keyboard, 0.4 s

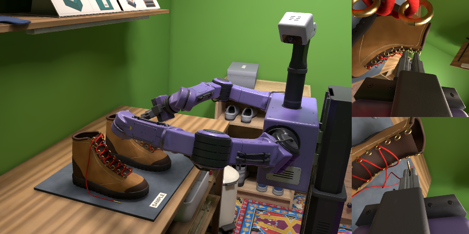R -105 473 1324, -73 50 46, -35 -85 38, 3. L -172 475 1222, -14 36 92, -25 -91 32, 12. Base. Camera 671, 1 34 94, 100 -4 0

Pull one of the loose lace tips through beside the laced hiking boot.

R> a19 f11 s8 i2 e1 j2 x3
